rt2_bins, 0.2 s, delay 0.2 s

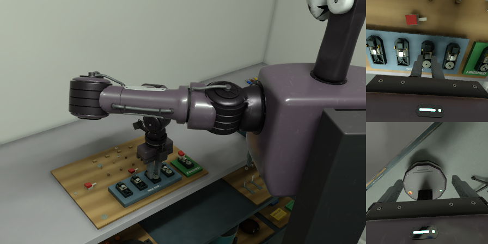R 370 -58 41, 0 0 -100, 0 -100 0, 110. L 321 345 48, 0 0 -100, 53 -85 0, 18. Base. Camera -682 472 888, 83 -17 -53, -15 -99 8

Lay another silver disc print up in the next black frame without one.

0 128 128 128 128 128 128 0 128 128 128 128 128 128 201 128 128 128
